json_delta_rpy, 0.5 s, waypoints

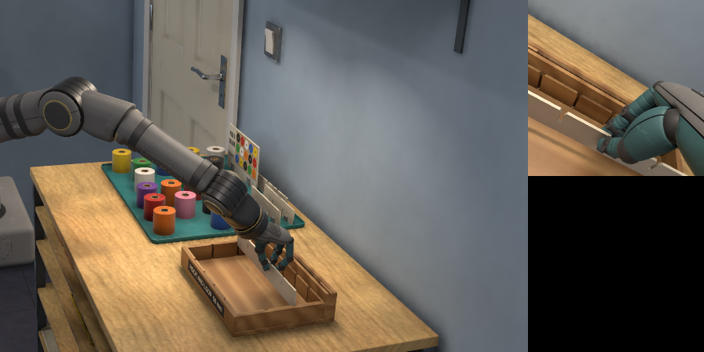R 574 -320 69, 7 25 -97, 99 -14 4, 0, tips 13 31 105, 17 42 105, 3 45 105. Base. Camera -69 -1665 803, 39 85 -35, 92 -39 7

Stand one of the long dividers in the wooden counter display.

{"arm": {"position": {"x": -0.2, "y": -0.3, "z": -19.6}, "rotation": {"roll": 0.1, "pitch": 0.0, "yaw": 0.0}, "thumb": {"thumb_x": 1.4, "thumb_y": 5.1, "thumb_z": -1.3}, "index": {"index_x": 0.1, "index_y": 0.8, "index_z": -0.1}, "middle": {"middle_x": 0.1, "middle_y": -1.3, "middle_z": -0.6}}, "base": {"forward": 0.1, "left": -0.1, "turn_left": 0.0}}
